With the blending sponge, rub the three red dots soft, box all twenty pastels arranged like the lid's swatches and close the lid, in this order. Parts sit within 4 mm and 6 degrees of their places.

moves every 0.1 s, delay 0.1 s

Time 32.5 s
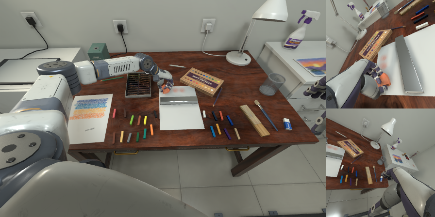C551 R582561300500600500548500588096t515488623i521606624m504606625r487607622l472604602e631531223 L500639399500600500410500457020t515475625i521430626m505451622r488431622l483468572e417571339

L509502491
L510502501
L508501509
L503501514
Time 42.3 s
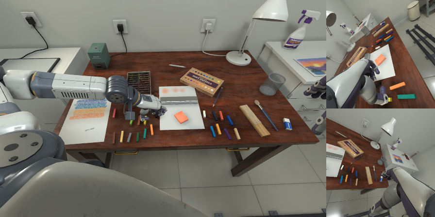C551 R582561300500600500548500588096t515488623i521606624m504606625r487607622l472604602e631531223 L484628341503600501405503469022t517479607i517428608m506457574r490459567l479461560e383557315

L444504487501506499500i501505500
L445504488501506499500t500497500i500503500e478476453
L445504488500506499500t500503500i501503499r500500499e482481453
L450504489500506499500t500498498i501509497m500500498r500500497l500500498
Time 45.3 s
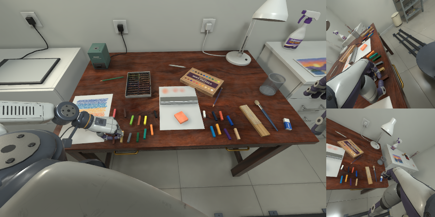C551 R582561300500600500548500588096t515488623i521606624m504606625r487607622l472604602e631531223 L443643324507600501401507487000t517464607i519443609m506457575r490459566l478461559e368544284

L500487500t500498499i500503499m500500497
L503476508500495500500i500503499m500500497r500500497l500500497
L509467522500485501500t500497499m500500497r500500497l500500498
L513471532499479501500m500500497l500499498
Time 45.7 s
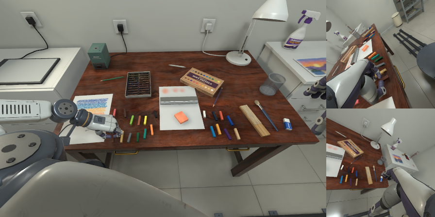C551 R582561300500600500548500588096t515488623i521606624m504606625r487607622l472604602e631531223 L444638325507600501401507485000t518465606i519445608m506457571r490460563l479461556e368542281

L514484533499479501500m500500497r500499498
L513495530499480500500l500499499
L512499528499481500500e507501523
L512499527499481500500e505506520
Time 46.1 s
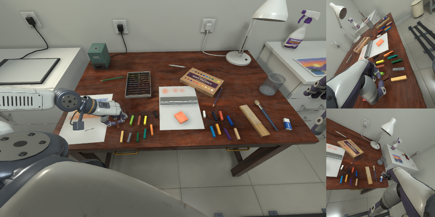C551 R582561300500600500548500588096t515488623i521606624m504606625r487607622l472604602e631531223 L449630337505600502409505458000t518465606i519445608m506457567r490459560l478460554e369538287

L513499531499479500500i501503499m500499499r500499499e505518519
L515499536499476501500
L515500539499474501500
L518500547499469501500
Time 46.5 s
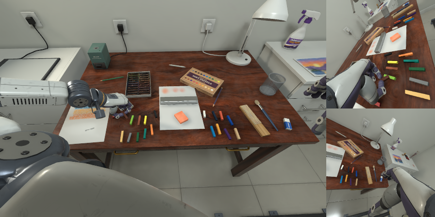C551 R582560300500600500548500588096t515488623i521606624m504606625r487607622l472604602e631531223 L454630349504600501425504434000t518465606i519445608m506456566r490458559l478460554e372544296

L523500556499463501500
L526499562500459501500
L526500562499459502500
L523504555499463502500e547526550
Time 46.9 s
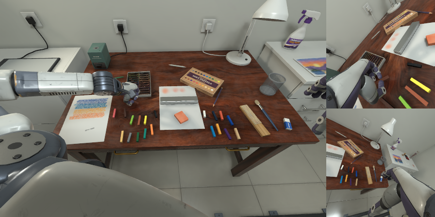C551 R582560300500600500548500588096t515488623i521606624m504606625r487607622l472604602e631530223 L463629371502600501464502407000t518465606i519445608m506456566r490458559l478460554e381556313

L520509547499468501500e547522542
L513514532500478501500e536516528
L507518518500487501500
L502516507
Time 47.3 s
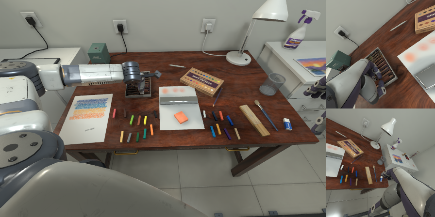C551 R582561300500600500548500588096t515488623i521606624m504606625r487607622l472604602e631531223 L471633390501600500507500400000t518465606i519445608m506456566r490458559l478460554e398565329

L500510501
L499505500
L500502500500500500500
hold
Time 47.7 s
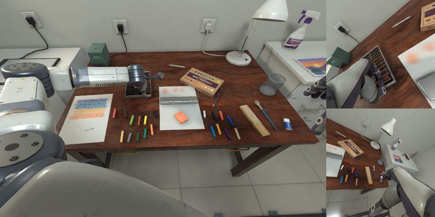C551 R582561300500600500548500588096t515488623i521606624m504606625r487607622l472604602e631531223 L471637392500600501512501401000t518465606i519445608m506456566r490458559l478460554e401567331

hold
hold
L499502500501498500500
L498504500502497500500
L498506501499498500500
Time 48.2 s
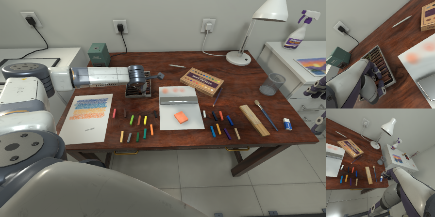C551 R582561300500600500548500588096t515488623i521606624m504606625r487607622l472604602e631531223 L471638392500600501513501401000t518465606i519445608m506456566r490458559l478460554e402568331

L499505502494499500500
L501504501492500499500
L502502499492500499500
L501502500492500499500
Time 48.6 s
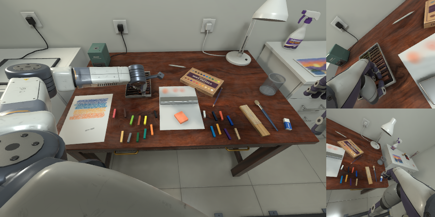C551 R582561300500600500548500588096t515488623i521606624m504606625r487607622l472604602e631531223 L471640392500600495515495401000t518465606i519445608m506456566r490458559l478460554e403568332

L500501503492500500500
L498501502495500500500
L498500500497500500500
hold
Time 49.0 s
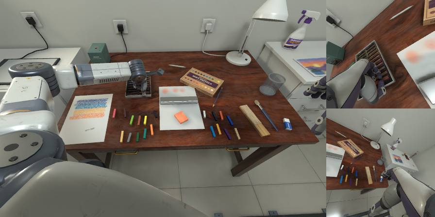C551 R582561300500600500548500588096t515488623i521606624m504606625r487607622l472604602e631531223 L471640392501599486514486402000t518465606i519445608m506456566r490458559l478460554e404568333

L500500500
hold
hold
hold
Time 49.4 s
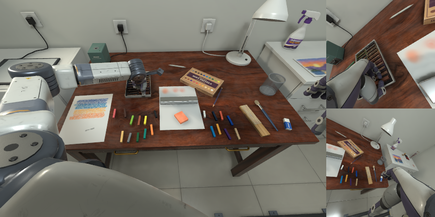C551 R582561300500600500548500588096t515488623i521606624m504606625r487607622l472604602e631531223 L471640392501599485514485402000t518465606i519445608m506456566r490458559l478460554e404568333

L500499499t500498499i500502499
L500498499t500501500i500501500
L500498500t500502500i500498500
L500497500t500505500i500495500
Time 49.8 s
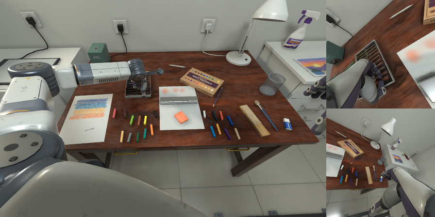C551 R582561300500600500548500588096t515488623i521606624m504606625r487607622l472604602e631531223 L471640392501599485514485402000t518465607i519445608m506456566r490458559l478460554e404568333

L500490499500502500500t500503500i499493500m500500502r500501501l500500501
L501483496500506500500t500501500i499495500m500501504r500502503l500500502
L503479488501518499500m500500505r500502503l500500503
L504481478501531499500m500500505r500502503l500500502
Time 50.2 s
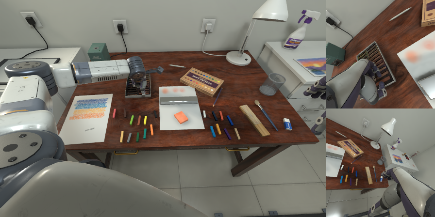C551 R582561300500600500548500588096t515488623i521606624m504606625r487607622l472604602e631531223 L471636391500599484511484402006t517468606i518439608m506456568r490459560l478460555e403567332

L505487472501539499500m500500504r500500502l500500502
L505493470500542499500r500500502
L506498469500543498500r500500502
L505500469501543498500r500500502l501500501
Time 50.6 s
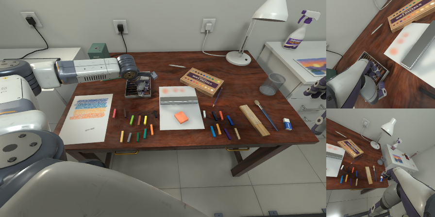C551 R582561300500600500548500588096t515488623i521606624m504606625r487607622l472604602e631531223 L473630380493599487457486411006t517468606i518438608m506457574r490460564l478460558e392562325

L505501469501543498500l501501502
L505501469501543499500r500499501e492493493
L505502469500543499500l500501501e495494496
L505503472500540499500
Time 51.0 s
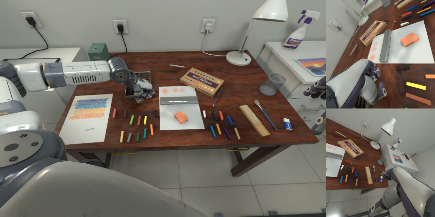C551 R582561300500600500548500588096t515488623i521606624m504606625r487607622l472604602e631531223 L475631367489599494414488451006t517468606i518438608m506457574r490460566l479461560e389559321

L504506474500536499500
L504508478500531499500
L502511484500523499500
L502512490500515499500
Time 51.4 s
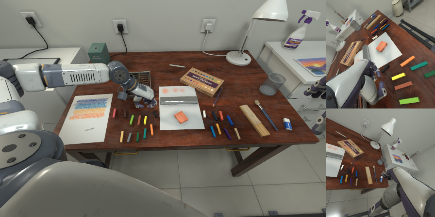C551 R582561300500600500548500588096t515488623i521606624m504606625r487607622l472604602e631531223 L476633358489599500401489496006t517468606i518438608m506457574r490460566l479461560e389560322

L500511495500508500500
L500507498
hold
hold
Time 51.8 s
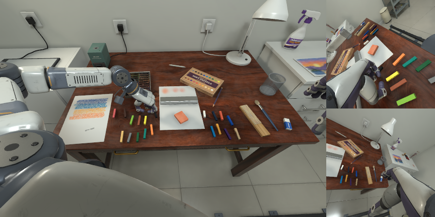C551 R582561300500600500548500588096t515488623i521606624m504606625r487607622l472604602e631531223 L477637356489599501401489506006t517468606i518438608m506457574r490460566l479461560e390561322

hold
L500503493500499500500
L499507486
L498511481
L498512483
